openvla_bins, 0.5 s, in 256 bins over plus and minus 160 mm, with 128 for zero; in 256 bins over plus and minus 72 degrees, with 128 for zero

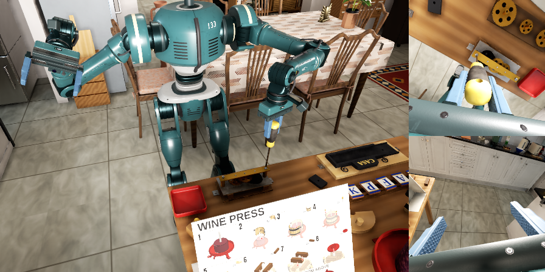R -403 -134 738, 9 88 -47, -86 -17 -48, 110. L 227 -14 946, 1 80 60, -82 35 -45, 32. Base. Camera 816, -1 -79 -61

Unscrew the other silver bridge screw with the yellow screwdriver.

128 128 128 128 128 128 255 128 133 133 128 168 158 0 128 128 128
